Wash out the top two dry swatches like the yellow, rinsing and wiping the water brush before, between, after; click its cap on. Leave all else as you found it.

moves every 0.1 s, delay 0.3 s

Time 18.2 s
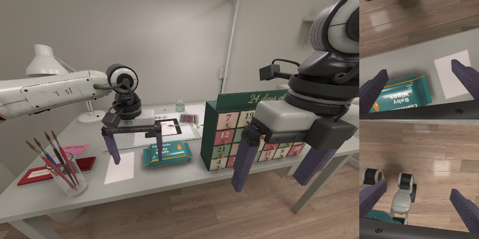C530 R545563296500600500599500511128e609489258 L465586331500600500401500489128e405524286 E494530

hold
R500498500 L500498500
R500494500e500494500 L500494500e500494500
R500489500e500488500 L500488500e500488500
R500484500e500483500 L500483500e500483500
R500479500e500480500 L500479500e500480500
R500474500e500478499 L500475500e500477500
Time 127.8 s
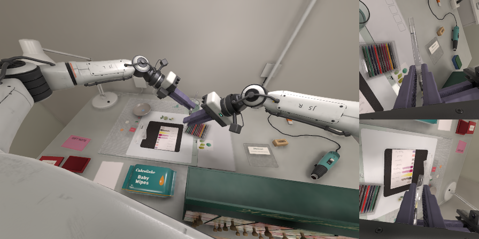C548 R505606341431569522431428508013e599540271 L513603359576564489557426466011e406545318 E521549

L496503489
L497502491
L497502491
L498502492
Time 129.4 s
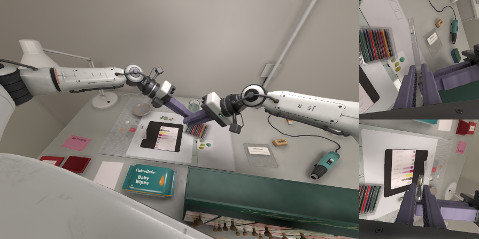C548 R505607341431570522430429508013e599540271 L509605348576564488557425466010e398544314 E521549

R508496515504504500500 L500504484
R509496518504505500500 L500505482496505501500
R510496520 L499505480495506502500
R511495522505506499500 L499505478494506502500
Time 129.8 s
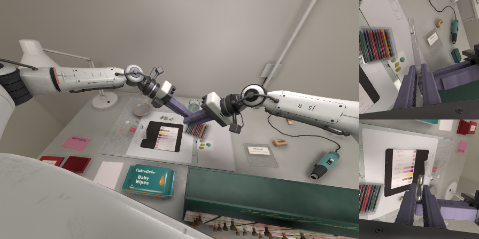C548 R505607341432570522430429508013e599540271 L510605348576564489557426466010e398544314 E521549

R512495523 L499506475
R513494524506507499500 L499506474494507502500
L499507474
hold
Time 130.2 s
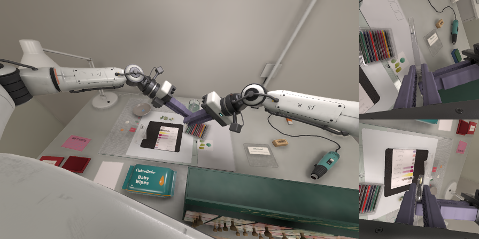C548 R505607341432570522430429509013e599540271 L510605348576564489557426465010e398544314 E521549

R513495524
hold
hold
hold
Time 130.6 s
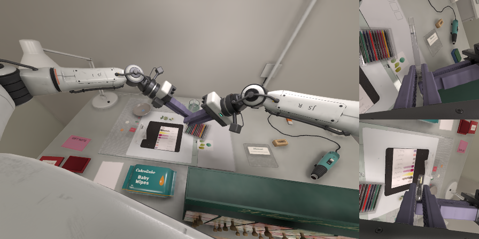C548 R505607341432570523430429508013e599540271 L510605348576564489557426465010e398544314 E521549

R510495520504506500500 L499505479494506502500
R508496515503504500500 L499504483495505502500
R505497511503503500500 L499503488497503501500
R502498506502502500500 L499502493498502501500
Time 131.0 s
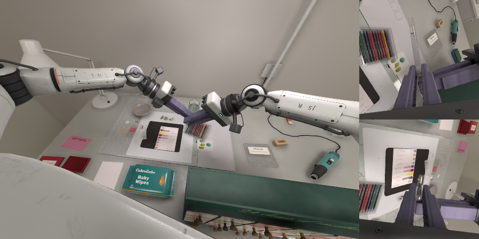C548 R505607341432570522430429508013e599540271 L510605348576564489557426465010e398544314 E521549

R500499503501501500500 L499501496499502500500
R499500500500500500500 L500501500499500500500
R498500498 L500500502500499500500
R497500496500499501500 L500499504
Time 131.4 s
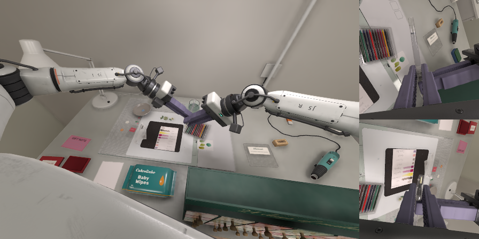C548 R505607341432570522430429508013e599540271 L510605348576564488557426466010e398544314 E521549

hold
L501500505
hold
hold
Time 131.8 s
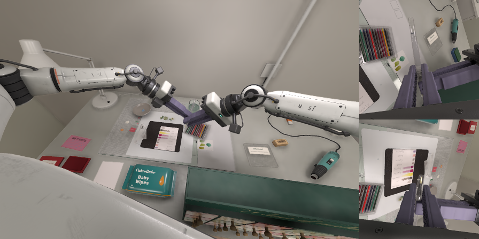C548 R505607341432569522430429508013e599540271 L509605348576564488557425466010e398544314 E521549

R499499498500499500507 L500500502501499500507
R500499499500499500517 L500500501500500500500
R500499500
R500501500500500500500 L501500500
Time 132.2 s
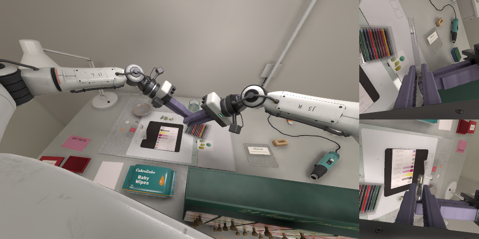C548 R505607341432569523430429509013e599540271 L509605348576564487557425466010e399544314 E521549

R500501500
hold
hold
hold
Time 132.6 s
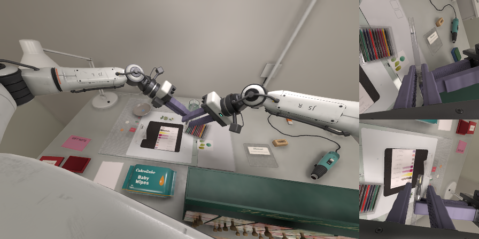C548 R505606341431569522430429508030e599540271 L509605348576564487557425466011e399544314 E521549

hold
R501499500
R506494498
R512487496500500500520
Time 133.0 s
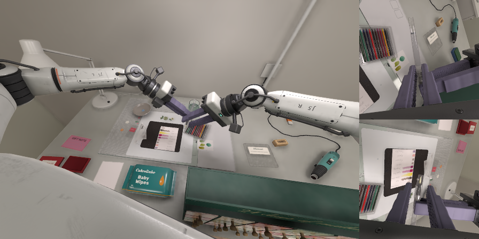C548 R505607341432569522430429508030e599540271 L510605348576564487557425466011e399544314 E521549

R521477493
R528468490 L500500500501500500500
R530463489 L499503500502503501500
R527464490 L498506500504507503500
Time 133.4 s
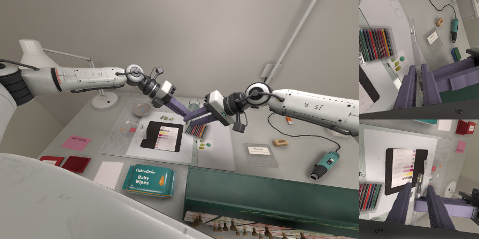C548 R508604340432569522430429508030e601539270 L510605348576564487557425466011e399544314 E521549

R520472493 L497509501506511505500
R513482496 L496511501507513506500
R506492498 L496512501508514506500
L496513502508515506500
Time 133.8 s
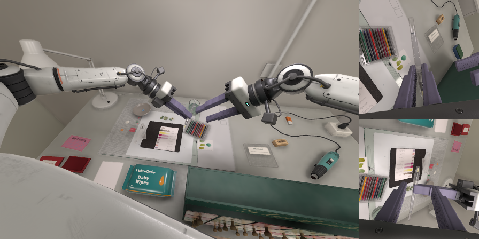C548 R520589336432569523430429508050e611531261 L509606348574566486557428460011e400545315 E521549

L495513502508515506500
L495512502508514506500
R500500500 L495511502508514507500
L495512502508514507500e516496507
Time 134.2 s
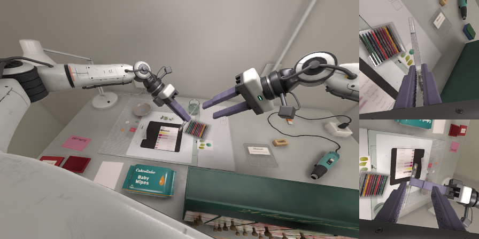C548 R524584335432569522430429508050e613530258 L507612348563574479552438441011e406545318 E521549

L495513502508514506500e514496506
Re499497500 L495512503508514506500e516496506
L495511503508514506500
L496511503508515506500
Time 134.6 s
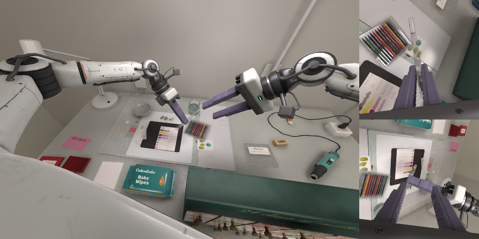C548 R524584335432569522430429508050e613530258 L505617349550583475542452423011e413544321 E521549

L495512503508515506500
L495511503508514506500
L495511503508514506500
L495512504508514506500
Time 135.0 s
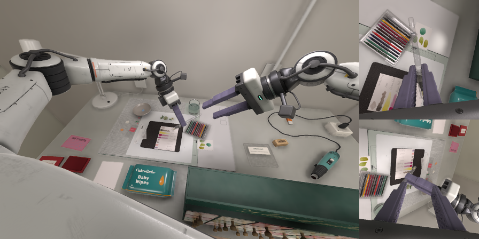C548 R524584335432569522430429508050e613529258 L503622350537590476527465410011e419543324 E521549

L495512504508514506500
L495512504508514506500
L495512504507515506500
L496512504507515506500
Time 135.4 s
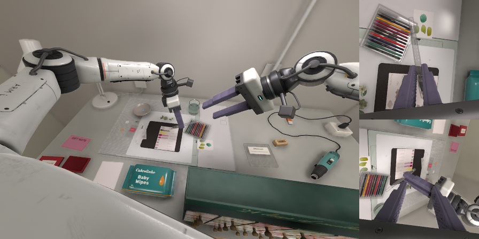C548 R524584335432569522430429508050e613529258 L501627352523595481509478403011e425542325 E521549

L496514504508514506500
L496516504508514506500
L495521504508514506500
L496526504507513505500
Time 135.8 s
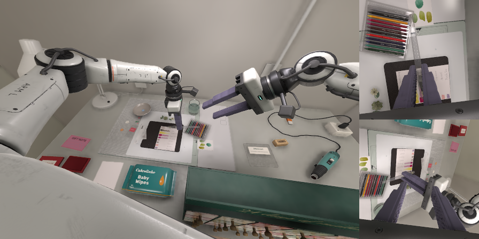C548 R524584335432569522430429508050e613529258 L498633354510599488488489401011e430542326 E521549

L498528503505508504500
L499526502503504502500
L499520501
L500512500
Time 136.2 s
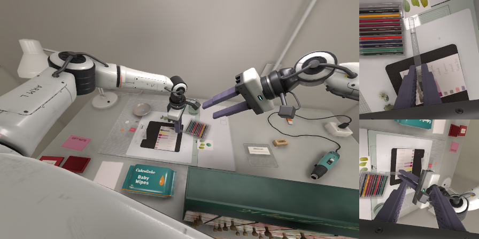C548 R524584335432569522430429508050e613529258 L496642355500600498468498405011e434545327 E521549

L500505500
L500501500
hold
hold
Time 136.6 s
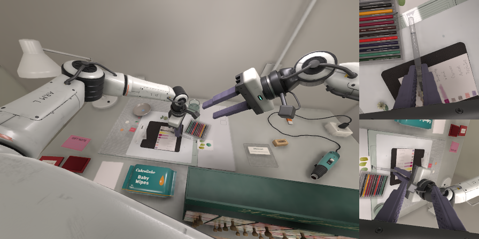C548 R524584335432569522430429508050e613529258 L496651356498600501464500407011e437549326 E521549

hold
L500500500500500500510
L500500500500500500508
hold
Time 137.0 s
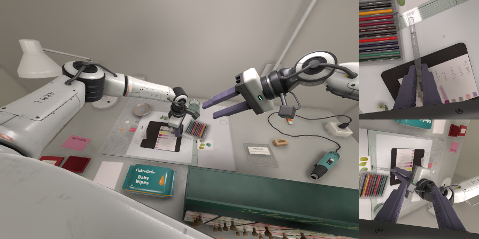C548 R524584335432569522430429508050e613529258 L496652356498600501464500407011e437549326 E521549

hold
hold
hold
hold
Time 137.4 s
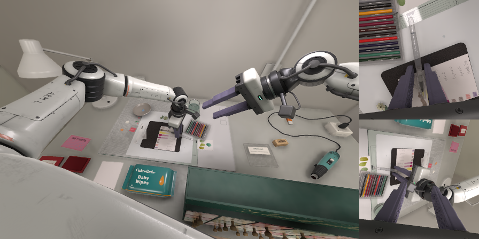C548 R524584335432569522430429508050e613529258 L496652356498600501464500407021e437549326 E521549

hold
hold
L500494500
L500486500500500500531
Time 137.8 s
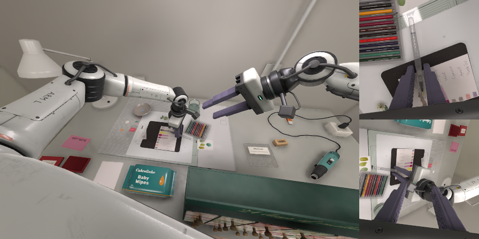C548 R524584335432569522430429508050e613529258 L496652356498600501464500407019e437549326 E521549

L500476500e496482502
L500467500e494479502
L500459500e491479501
L500456500e490478500
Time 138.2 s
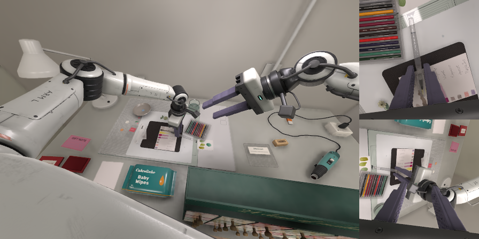C548 R524584335432569522430429508050e613529258 L496649356498600501464500407019e437548326 E521549

L500455500e492476499
L500458500
L501469499
L500481500
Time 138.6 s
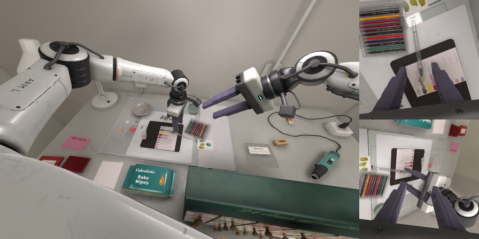C548 R524583335432569522430429508050e613529258 L496631356498600501464501407050e433538327 E521549

L499492500
hold
hold
hold
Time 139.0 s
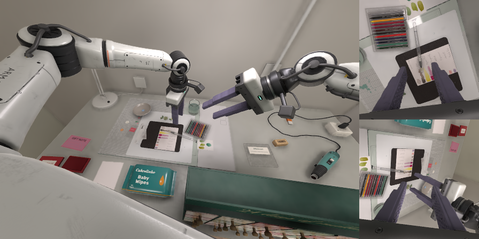C548 R524584335432569522430429508050e613529258 L496617356498600501464500407050e431531326 E521549

hold
hold
hold
hold
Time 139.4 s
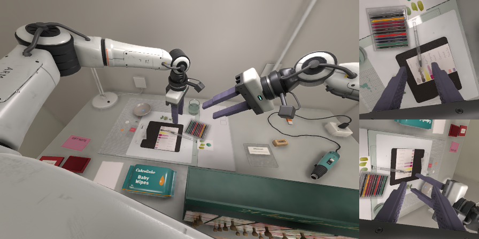C548 R524584335432569522430429508050e613529258 L496617356498600501464500407050e431530326 E521549

hold
hold
hold
hold
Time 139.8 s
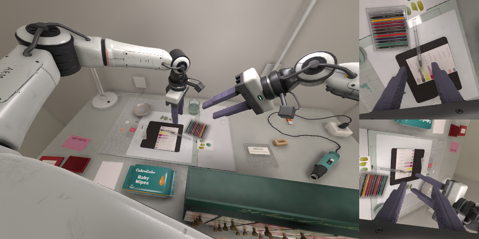C548 R524584335432569522430429508050e613529258 L496617356498600501464500407050e431531326 E521549

hold
hold
hold
hold
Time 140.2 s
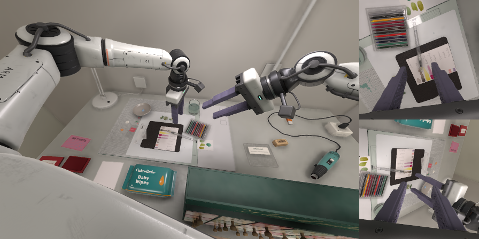C548 R524584335432569522430429508050e613529258 L496617356498600501464500407050e431531326 E521549

hold
hold
hold
hold
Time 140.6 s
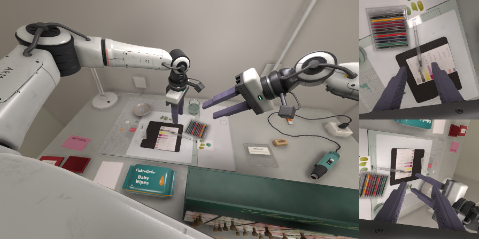C548 R524584335432569522430429508050e613529258 L496617356498600501464500407050e431531326 E521549

done
